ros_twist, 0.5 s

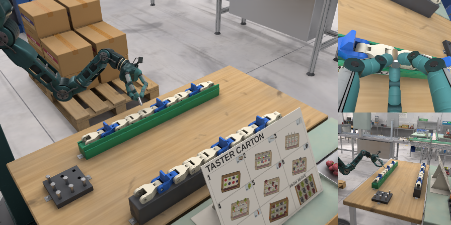R 440 -410 125, -23 -86 -46, -96 27 -2, 10, tips 0 -12 152, 12 7 152, -12 7 152. Base. Camera -152 -1472 921, 46 66 -59, 80 -60 -4

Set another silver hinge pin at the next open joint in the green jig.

twist: {linear: {x: 0.206, y: 0.078, z: -0.066}, angular: {x: -0.55, y: 0.30, z: 0.34}}
gripper: {position: 0.000}
thumb: {thumb_x: 0.000, thumb_y: 0.000, thumb_z: 0.000}
index: {index_x: 0.000, index_y: 0.000, index_z: 0.000}
middle: {middle_x: 0.000, middle_y: 0.000, middle_z: 0.000}
cmd_vel: {linear: {x: 0.000, y: 0.000}, angular: {z: 0.000}}
